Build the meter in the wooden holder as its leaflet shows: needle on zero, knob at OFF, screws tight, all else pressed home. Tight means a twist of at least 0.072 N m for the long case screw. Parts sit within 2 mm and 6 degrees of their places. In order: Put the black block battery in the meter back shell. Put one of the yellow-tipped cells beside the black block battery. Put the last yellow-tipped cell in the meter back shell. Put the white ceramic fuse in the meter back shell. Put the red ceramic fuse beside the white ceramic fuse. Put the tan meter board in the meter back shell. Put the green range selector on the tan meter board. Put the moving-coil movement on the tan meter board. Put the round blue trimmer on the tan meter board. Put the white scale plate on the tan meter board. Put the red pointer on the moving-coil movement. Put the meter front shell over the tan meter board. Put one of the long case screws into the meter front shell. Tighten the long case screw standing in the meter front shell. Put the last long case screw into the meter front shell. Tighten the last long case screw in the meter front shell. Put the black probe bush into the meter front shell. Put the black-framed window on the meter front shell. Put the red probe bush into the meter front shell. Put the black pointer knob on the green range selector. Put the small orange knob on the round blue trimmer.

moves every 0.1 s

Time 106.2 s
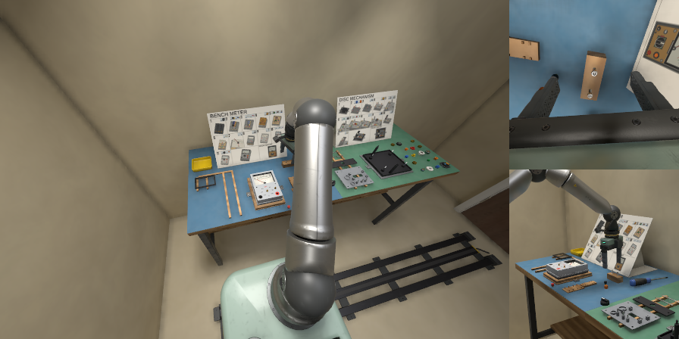C548 R543666420500600500452500587091e535559343 E486548

R500504500500500500460
R500505500500500500460
R499505500500500500467
R500505500
R500505500
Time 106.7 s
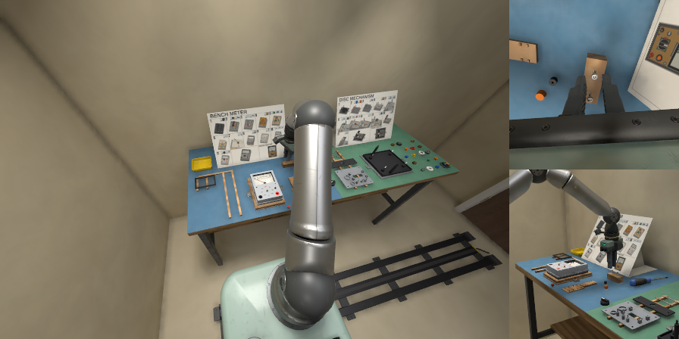C548 R543668420500600500451500587020e535560344 E486548

R500505500
R500505500
R500505500
R500504500
R500504500
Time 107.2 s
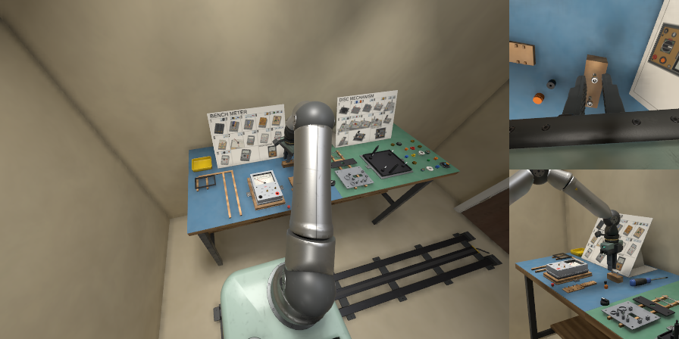C548 R543671420500600500452500587020e535561345 E486548

R500505500
hold
hold
hold
R500500501500500500480
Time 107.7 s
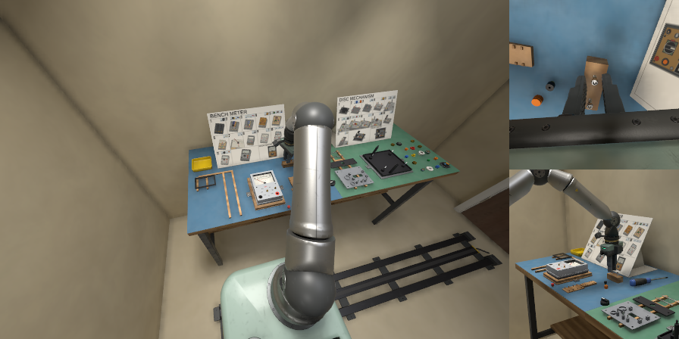C548 R543672419500600500452500587020e535562346 E486548

hold
R500500500
hold
R500495500
R500486500
